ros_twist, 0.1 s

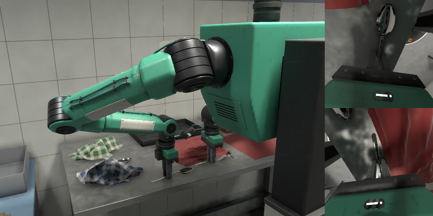R 363 -73 17, 0 -1 -100, 99 -16 0, 16. L 346 162 17, 0 -1 -100, -100 6 0, 17. Base. Camera -508 642 567, 85 -46 -27, -48 -87 -3

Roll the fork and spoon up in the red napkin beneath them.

right_twist: {linear: {x: 0.000, y: 0.000, z: 0.000}, angular: {x: 0.00, y: 0.00, z: 0.00}}
right_gripper: {position: 0.016}
left_twist: {linear: {x: 0.000, y: 0.000, z: 0.000}, angular: {x: 0.00, y: 0.00, z: 0.00}}
left_gripper: {position: 0.017}
cmd_vel: {linear: {x: 0.000, y: 0.000}, angular: {z: 0.00}}
